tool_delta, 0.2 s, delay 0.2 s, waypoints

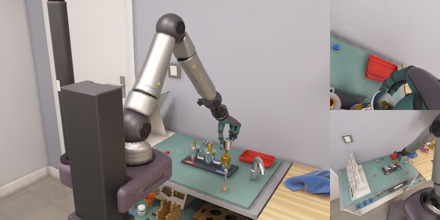R 271 555 1247, 0 100 0, 82 0 57, 42, tips 15 17 124, 24 74 125, 6 75 125, -11 43 56, -22 42 51. Base. Camera 724, 0 32 95, 100 1 0

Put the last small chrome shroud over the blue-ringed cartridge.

R499500501500500501485t501517497i499491498m500491498r500500500l500500500 B500500500
